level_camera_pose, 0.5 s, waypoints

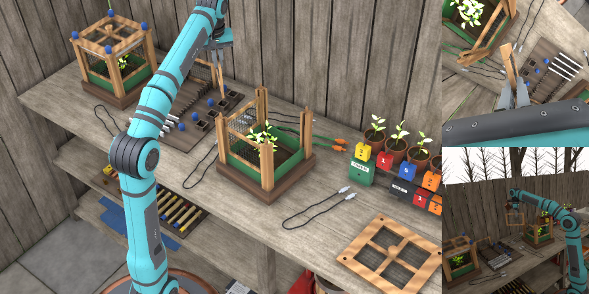R -103 1098 1582, 0 100 1, -99 0 -13, 7. Base. Camera 2298, -6 69 73, 100 9 0
R474774645500600501401500487007 B500500500

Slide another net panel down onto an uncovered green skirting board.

R501758602500600500410500544000
